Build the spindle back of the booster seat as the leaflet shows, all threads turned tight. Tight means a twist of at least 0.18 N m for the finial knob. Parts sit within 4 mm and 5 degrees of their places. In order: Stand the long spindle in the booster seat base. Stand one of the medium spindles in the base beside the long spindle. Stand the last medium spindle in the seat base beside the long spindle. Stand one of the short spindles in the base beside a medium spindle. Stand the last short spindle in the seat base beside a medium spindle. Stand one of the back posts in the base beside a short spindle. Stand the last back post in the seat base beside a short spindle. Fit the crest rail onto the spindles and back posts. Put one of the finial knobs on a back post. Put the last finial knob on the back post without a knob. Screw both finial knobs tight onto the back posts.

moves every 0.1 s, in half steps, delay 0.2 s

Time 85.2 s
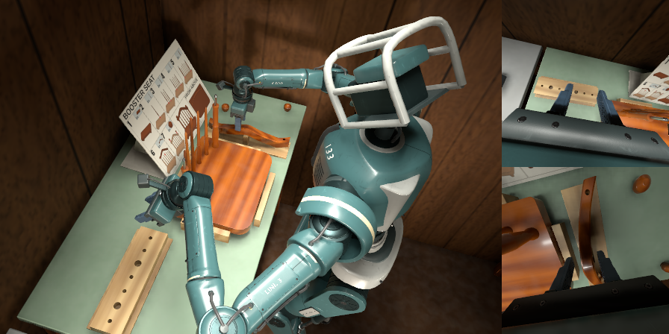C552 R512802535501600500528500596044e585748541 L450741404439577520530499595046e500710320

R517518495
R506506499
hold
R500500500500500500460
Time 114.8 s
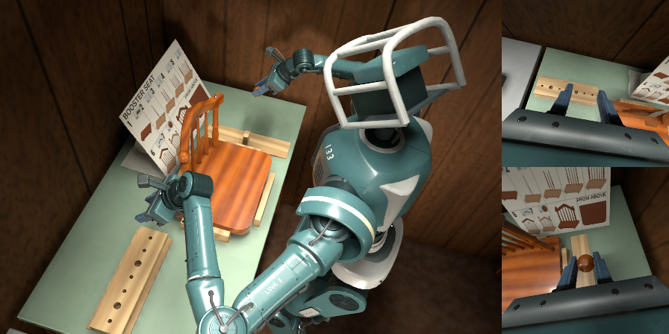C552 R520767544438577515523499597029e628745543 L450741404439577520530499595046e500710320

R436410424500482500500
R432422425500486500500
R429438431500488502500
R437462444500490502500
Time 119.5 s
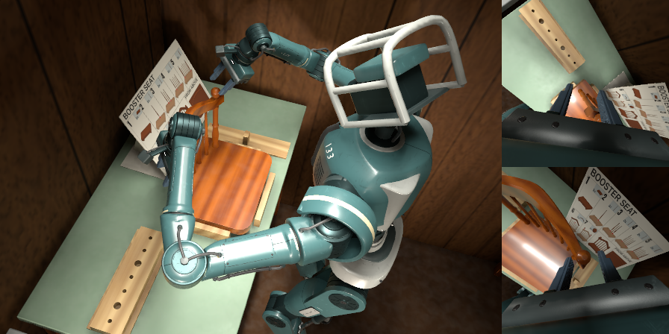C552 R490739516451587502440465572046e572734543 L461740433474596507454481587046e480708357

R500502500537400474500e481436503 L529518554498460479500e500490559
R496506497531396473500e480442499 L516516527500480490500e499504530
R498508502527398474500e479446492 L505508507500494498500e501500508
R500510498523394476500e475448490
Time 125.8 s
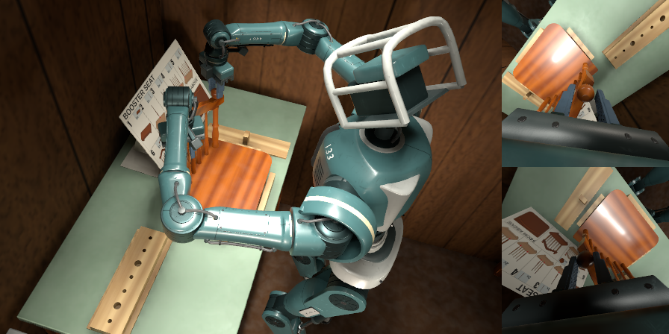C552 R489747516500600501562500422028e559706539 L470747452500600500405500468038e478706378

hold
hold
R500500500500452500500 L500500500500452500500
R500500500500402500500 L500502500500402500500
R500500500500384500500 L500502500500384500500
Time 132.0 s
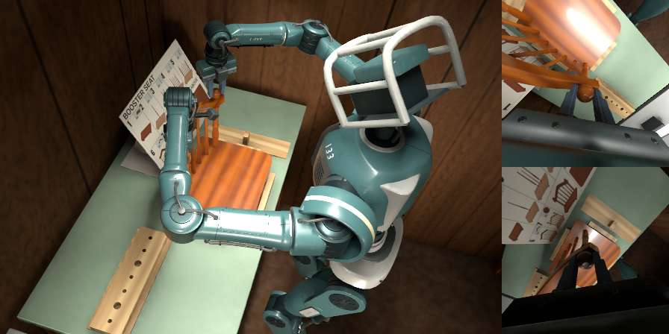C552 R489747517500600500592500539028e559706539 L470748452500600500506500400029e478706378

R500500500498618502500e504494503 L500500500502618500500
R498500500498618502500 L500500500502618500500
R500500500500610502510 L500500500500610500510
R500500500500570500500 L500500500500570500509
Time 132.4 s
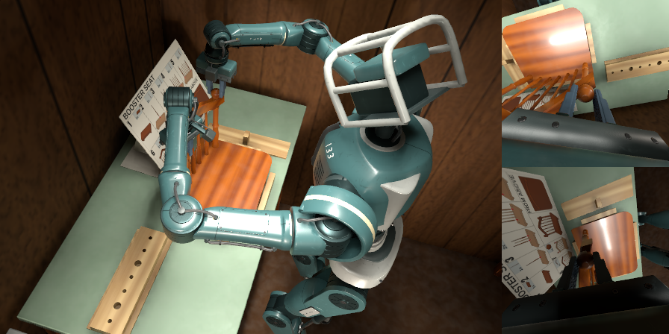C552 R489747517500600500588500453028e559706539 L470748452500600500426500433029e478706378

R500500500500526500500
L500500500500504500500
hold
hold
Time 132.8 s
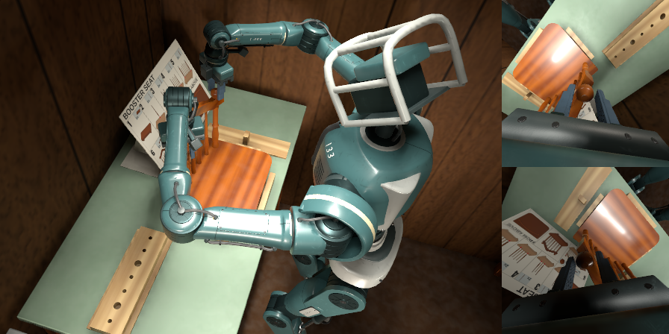C552 R489747516500600500560500420038e559706539 L470748452500600500405500469038e478706378

R500502500500450500500 L500500500500450500500
R500500500500400500500 L500500500500400500500
R500500500500382500500 L500500500500382500500
R500500500502380500500 L500500500500380500500
R500500500502380500500 L500500500500380500500
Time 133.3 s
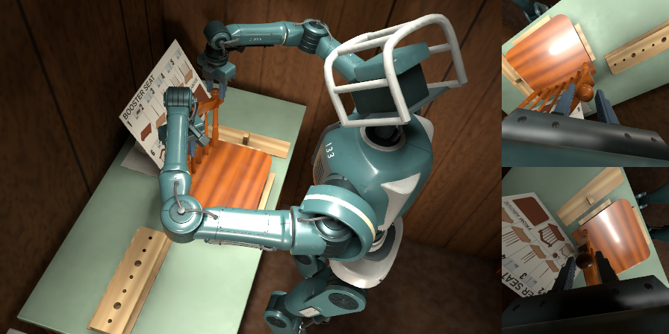C552 R489748516500600500585500447038e559706539 L470748452500600500422500438038e478706378

R500500500500382498500 L500500500500382498500
R500500500500382498500 L500500500500382498500
R500500500502380500500 L500500500500380500500
R500500500502382500500 L500500500500382500500
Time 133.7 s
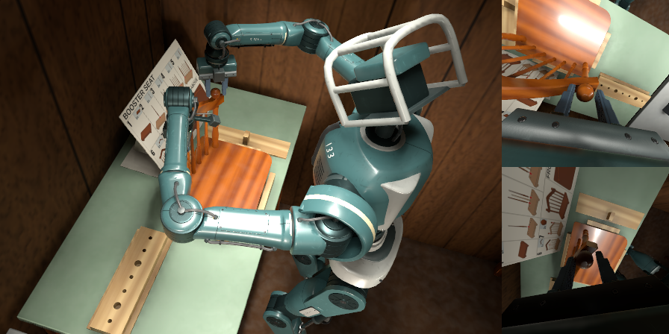C552 R489747517500600500594500533038e559706539 L470748452500600500500500400038e478706378

R500500500500384500500 L500500500500382500500
R498500500500380500500 L500500500500380500500
R500500500500380500500 L500500500500382500500
R500500500502380500500 L500500500500382500500
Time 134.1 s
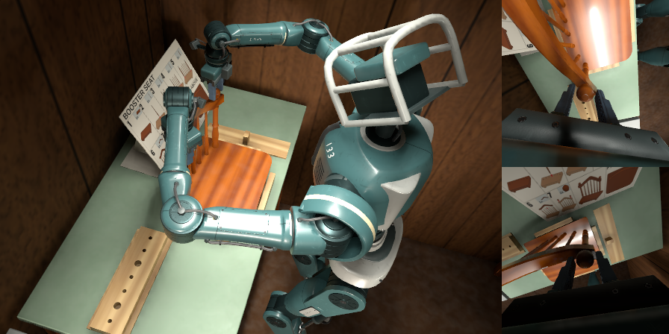C552 R489747516500600500533500594038e559706539 L470748452500600500578500438038e478706378

R500500500502382500500 L500500500500380500500
R500500500500382498500 L500500500500380500500
R500500500500382498500 L500500500500382500500
R500500500500380500500 L500500500500382500500
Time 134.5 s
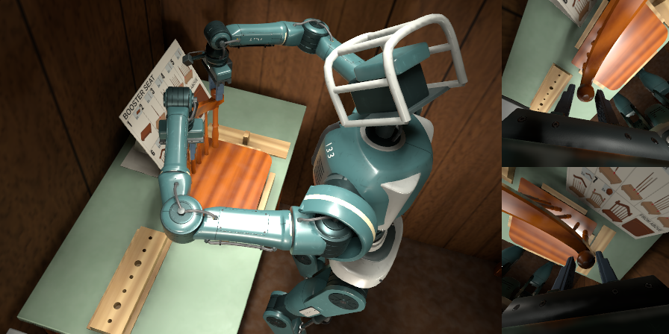C552 R489748516499600500446499584038e560706539 L470748452500600500597500523038e478707378

R500500500502382500500 L500500500500384500500
R500500500502382500500 L500500500500382500500
R500500500500382500500 L500500500500382500500e500494498
R500498500500382498500 L500500500500380498500
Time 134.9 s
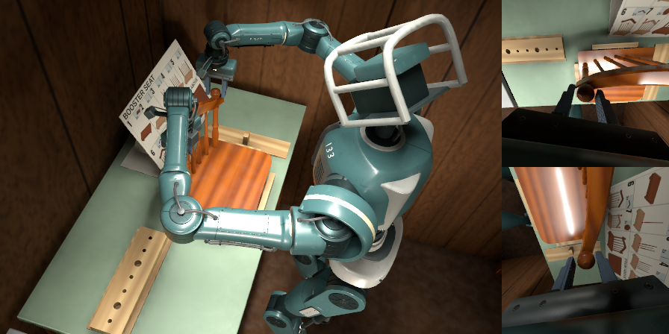C552 R489748517500600500401500510038e559706539 L470748452500600500543500590038e478707378

R500500500502382498500 L500500500500380498500
R500500500502380500500 L500500500500382500500
R500500500500382500500 L500500500500382500500
R500500500500382498500 L500500500500380500500
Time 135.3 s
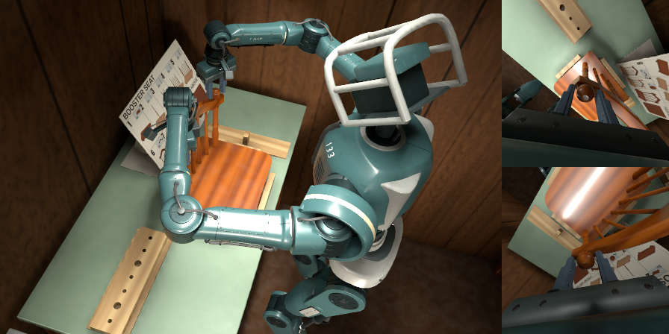C552 R489747516500600501429500429038e559705539 L470748452500600500456500590038e478706377

R500500500500390498487 L500500500498390498487
R500500500500430500500 L500500500498430498500
R500500500500476500500 L500500500500476500500
R500500500500496500493 L500500500500498500493
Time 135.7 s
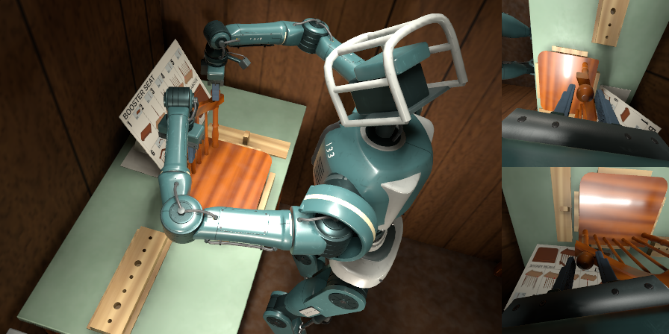C552 R489747516500600500510500400034e559705539 L470748452500600500403500524035e478706378

L500500500500502500500
hold
hold
hold
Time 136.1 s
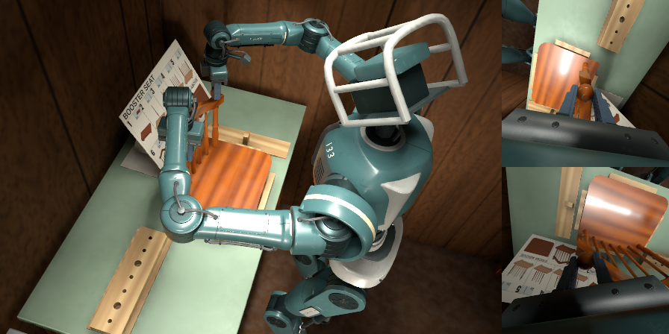C552 R489747516500600500520500402029e559705539 L470748452500600500401500514029e478706378

R500500500500550500500 L500500500500550500500
R500500500500600500500 L500500500500600500500
R500500500500618500500 L500500500500618500500
R500500500500618500500 L500500500502616500500
R500500500500620502500 L500500500502618500500
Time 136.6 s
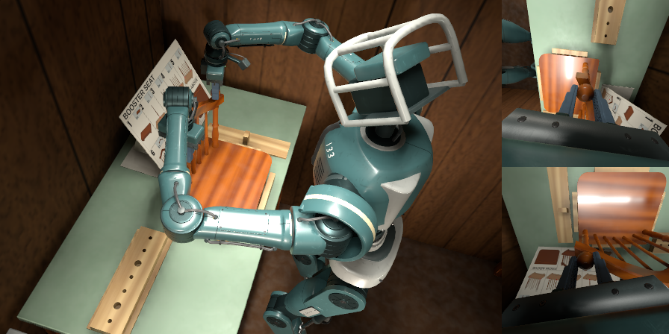C552 R489747516500600500483500401029e559705539 L470748452500600500413500549029e478706378

R500500500500620502500 L500500500500620502500
R500500502498618500500e500494500 L500500500500618502500
R500500500498618500500 L500500500502620500500
R500500500500618500500 L500500500502618500500
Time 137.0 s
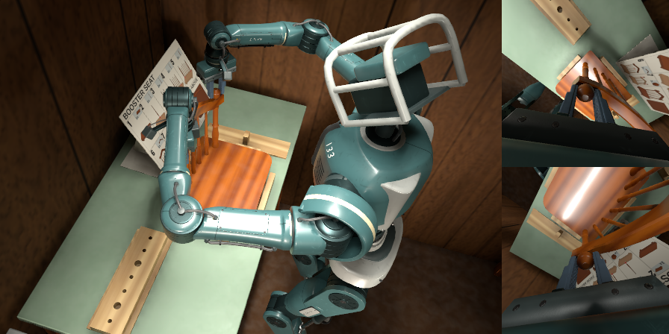C552 R489748516500600500413500451029e559706539 L470748452500600500483500599029e478707378

R500500500500620500500 L500500500500618500500
R500500500500616502500 L500500500500616500500
R500500500500620502500 L500500500502620500500
R500500500498618502500 L500500500502618500500
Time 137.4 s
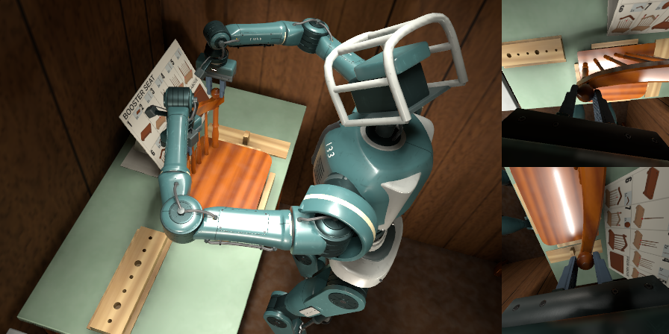C552 R489748517500600500407500538029e559705539 L470748452500600500566500575029e478706378

R500500500498618502500 L500500500500618500500
R500500500500618500500 L500500500500618500500
R500500498500620500500 L500500500500620500500
R500500498498620500500 L500500500500620500500
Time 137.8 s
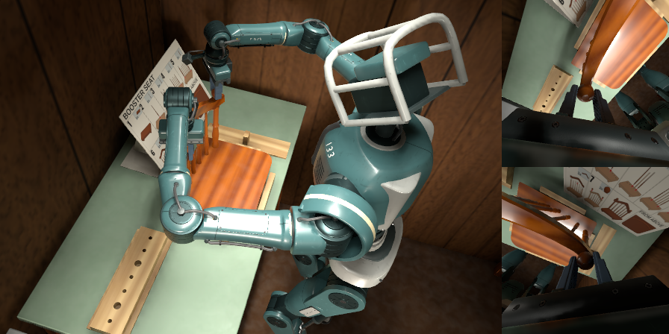C552 R489748517500600500471500596029e560706539 L470748452500600500600500495029e478707378

R500500500498616502500 L500500500500618500500
R500500500498618502500 L500500500500618500500
R500500500498620502500e502496500 L500500500500620500500e498500500
R500500498498620502500 L500500500500620500500
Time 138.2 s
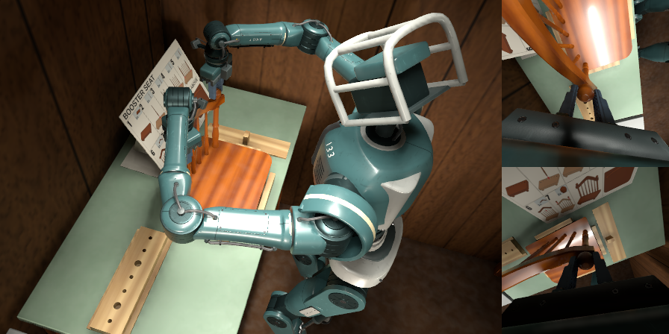C552 R489748517500600501557500582029e559706539 L470748452500600500558500419029e478707378

R498500498500618502500 L500500500500616500500
R498500500500618502500 L500500500500618500500
R498500500498620502500 L500500500500620500500
R500500500498620502500 L500500500500620500500
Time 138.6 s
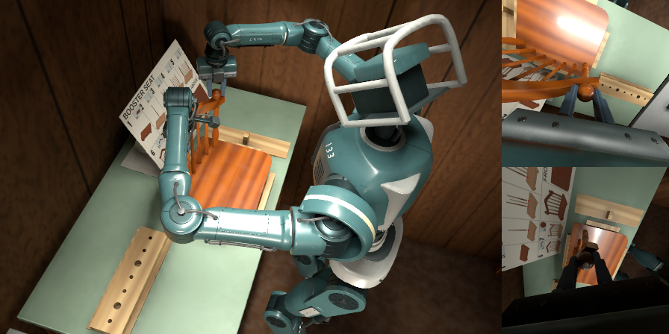C552 R489748517500600501600500506029e559706539 L470748452500600500473500404029e478707378

R500500500500610502510 L500500500500610500510
R500500500500568500509 L500500500500570500509
R500500500500524500500
L500500500500504500500
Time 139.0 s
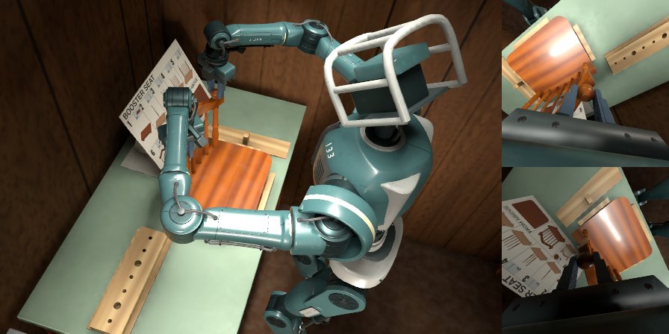C552 R489748517500600500569500427029e559706539 L470748452500600500409500459030e478707378

hold
hold
hold
hold
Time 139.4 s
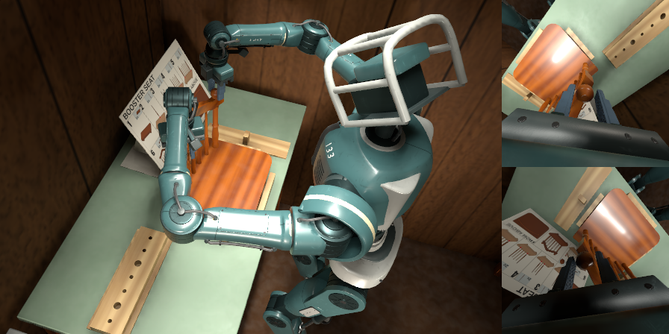C552 R489748517500600500561500421038e559706539 L470748452500600500405500470038e478707378

hold
R500500500500450500500 L500500500500450500500
R500500500500400500500 L500500500500400500500
R500500500500382500500 L500500500500382500500
R500500500502382500500 L500500500500380500500e500492498
R500500500502382500500 L500500500500380500500
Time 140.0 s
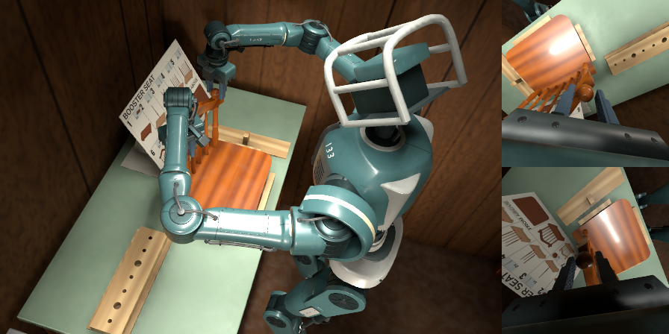C552 R489748517500600500585500447038e559706539 L470748452500600500422500438038e478707378

R500500500502380498500 L500500500500380500500
R500500500500380498500 L500502500500382500500
R498500500500382500500 L500502500500382500500
R500500500500382500500 L500500500500382498500
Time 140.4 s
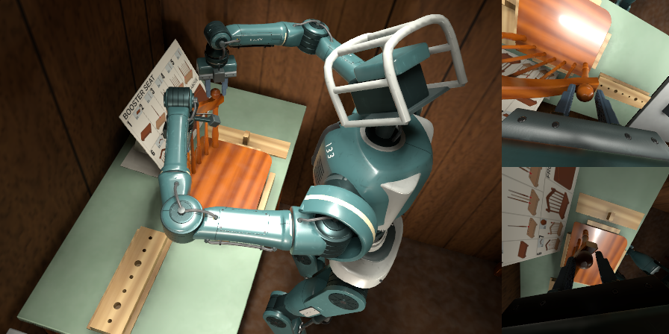C552 R489748517500600500594500534038e559706539 L470748452500600500501500400038e478706378

R500500500502382500500 L500500500500382498500
R500500500502382500500 L500500500500382500500
R500500500500382500500 L500500500500382500500
R500500500500380500500 L500500500500380500500
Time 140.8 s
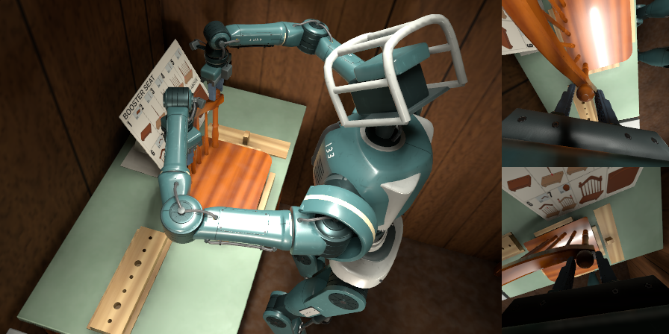C552 R489748516500600500532500595038e559706539 L470748452500600500579500438038e478706378

R500500500500382500500 L500500500500382500500
R500500500502384498500 L500500500500384500500
R500500500502382498500 L500500500500382500500
R500500500500382500500 L500500500500382500500
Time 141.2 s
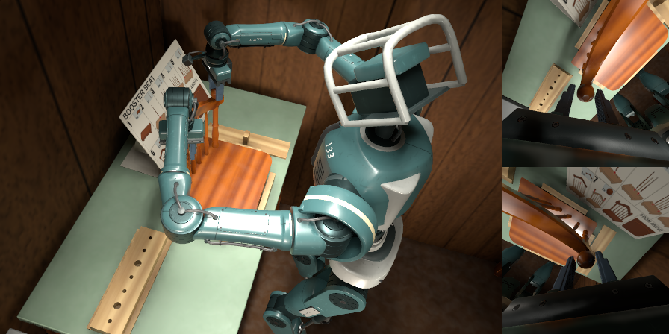C552 R489748516500600500446500584038e559706539 L470748452500600500597500523038e478706378

R500500500500380500500 L500500500500380500500
R500500500500380500500 L500500500500380498500
R500500500500380500500 L500500500500380498500
R500500500502384500500 L500500500500384500500
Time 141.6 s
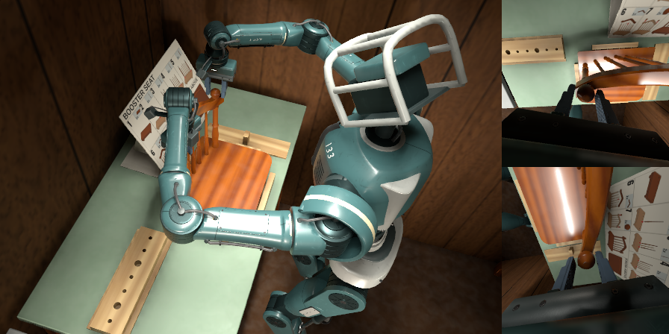C552 R489748517500600500401500511038e559706539 L470748452500600500544500590038e478707378

R500500500502380500500 L500500500498382500500
R500500500502380498500 L500500500500380500500
R500500500500382498500 L500500500500380500500
R500500500500382498500 L500500500500382498500
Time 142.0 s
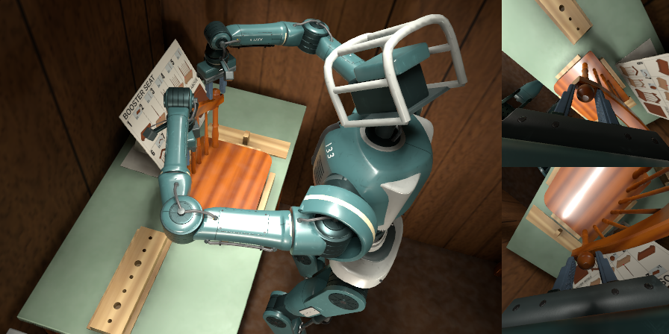C552 R489748517499600500430500429038e560706539 L470748452500600500457500590038e478707378

R500500500500390500487 L500500500500390498487
R500500500502432500500 L500500500500432500500
R500500500500476500500 L500500500500476500500
R500500500500496500500
